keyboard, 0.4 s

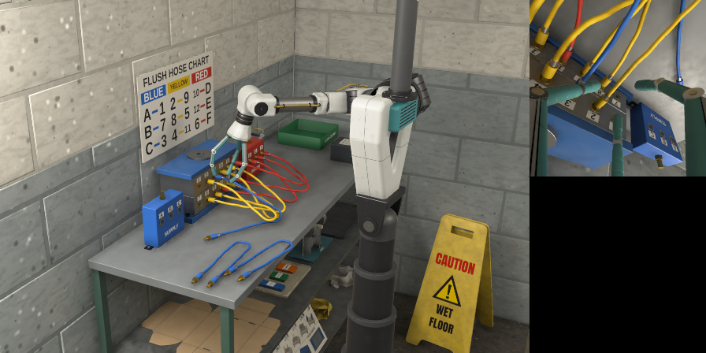R -133 869 2128, -31 95 -3, -25 -11 -96, 58, tips 0 -36 199, 31 18 199, -31 18 200. Base. Camera 1027, 0 38 93, 100 -1 0

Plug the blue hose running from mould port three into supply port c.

> a8 f2 s102 i2 q26 j2 x1
